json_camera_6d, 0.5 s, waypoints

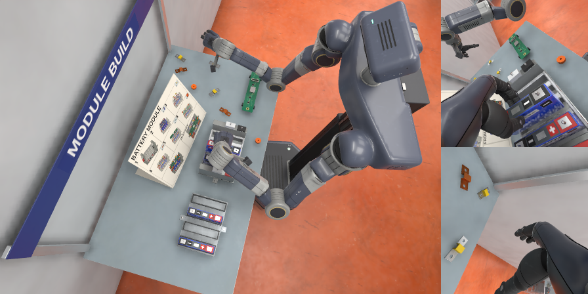R -26 -509 1335, 28 -27 92, -87 -48 12, 96, tips 15 -13 123, 21 106 124, 4 106 125, -13 107 122, -28 104 102. L 15 1 1147, -15 31 94, -26 90 -34, 21, tips 16 -29 124, 23 -65 125, 7 -65 126, -10 -42 56, -22 -41 51. Base. Camera 1244, 5 -33 -94
{"right": {"position": [-0.026, -0.509, 1.335], "rotation": [-0.412, 0.835, 0.364, -0.868, -0.482, 0.122], "gripper": 0.096, "thumb": [0.015, -0.013, 0.123], "index": [0.021, 0.106, 0.124], "middle": [0.004, 0.106, 0.125], "ring": [-0.013, 0.107, 0.122], "little": [-0.028, 0.104, 0.102]}, "left": {"position": [0.015, 0.001, 1.147], "rotation": [0.954, 0.295, 0.051, -0.262, 0.905, -0.336], "gripper": 0.021, "thumb": [0.016, -0.029, 0.124], "index": [0.023, -0.065, 0.125], "middle": [0.007, -0.065, 0.126], "ring": [-0.010, -0.042, 0.056], "little": [-0.022, -0.041, 0.051]}, "base": [0.000, 0.000, 0.000]}

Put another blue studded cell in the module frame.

{"right": {"position": [-0.026, -0.509, 1.335], "rotation": [-0.413, 0.835, 0.364, -0.868, -0.482, 0.122], "gripper": 0.096, "thumb": [0.015, -0.013, 0.123], "index": [0.021, 0.106, 0.124], "middle": [0.004, 0.106, 0.125], "ring": [-0.013, 0.107, 0.122], "little": [-0.028, 0.104, 0.102]}, "left": {"position": [0.017, 0.005, 1.161], "rotation": [0.954, 0.295, 0.051, -0.262, 0.904, -0.337], "gripper": 0.006, "thumb": [0.018, -0.060, 0.112], "index": [0.021, -0.049, 0.120], "middle": [0.006, -0.048, 0.118], "ring": [-0.011, -0.042, 0.057], "little": [-0.021, -0.041, 0.052]}, "base": [0.000, 0.000, 0.000]}
